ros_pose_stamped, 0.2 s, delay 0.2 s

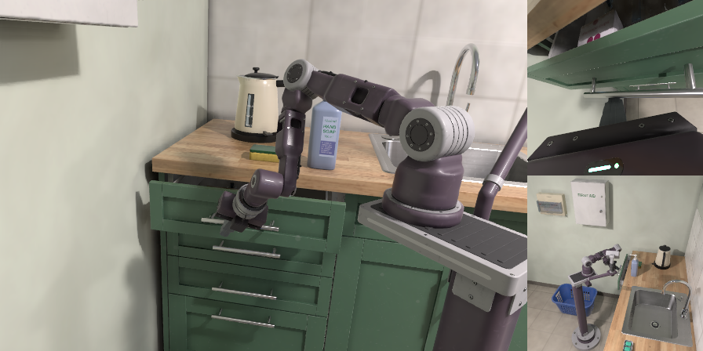R 552 116 18, 68 -6 -74, -44 -83 -34, 0. Camera -225 589 486, 76 -57 -33, -58 -81 6
pose: {position: {x: 0.5522, y: 0.1162, z: 0.0181}, orientation: {x: -0.888, y: 0.280, z: -0.355, w: 0.081}}
gripper: {position: 0.0000}

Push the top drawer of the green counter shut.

pose: {position: {x: 0.6032, y: 0.0585, z: 0.0175}, orientation: {x: -0.876, y: 0.303, z: -0.368, w: 0.069}}
